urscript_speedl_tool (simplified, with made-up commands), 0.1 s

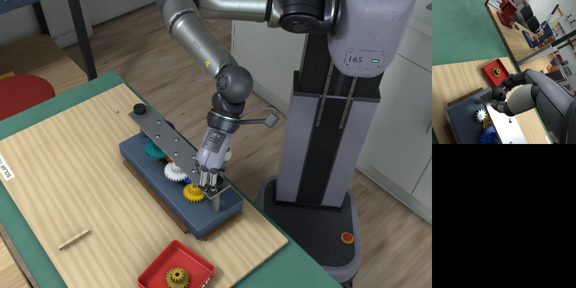R 4 719 560, 1 100 1, -48 1 -88, 23, tips 13 22 104, 20 58 105, 5 57 105, -9 36 47. Base. Camera 1730, 0 74 68, 100 -1 0

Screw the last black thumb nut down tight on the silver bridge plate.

speedl(in_tool([0.000, 0.000, 0.000, -0.01, -0.03, 2.09]), a=5)
rq_move(230)
set_thumb([0.000, 0.000, 0.000])
set_index([0.000, 0.000, 0.000])
set_middle([0.000, 0.000, 0.000])
set_ring([0.000, 0.000, 0.000])
set_base([0.000, 0.000, 0.00])
